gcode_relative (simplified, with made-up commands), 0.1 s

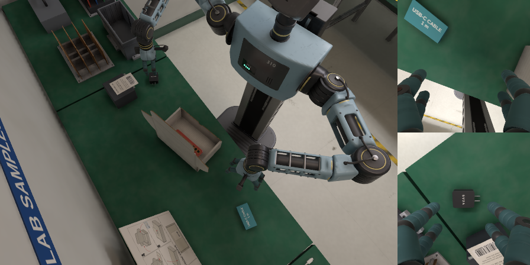R 289 -451 111, 0 0 -100, 69 72 0, 68, tips 19 -42 131, 19 42 131, -19 42 131, -19 -42 131. L 419 203 136, 0 -1 -100, 18 -98 1, 108, tips 19 63 131, 19 -62 131, -19 -62 131, -19 62 131. Base. Camera 734 222 1102, -31 -25 -91, -67 74 2

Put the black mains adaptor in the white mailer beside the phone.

T1 G91 G1 X0.0 Y0.0 Z0.0 A0.0 B0.0 C0.0 S68.5
T2 G91 G1 X14.5 Y18.2 Z-0.1 A0.2 B0.3 C-5.9 S108.4
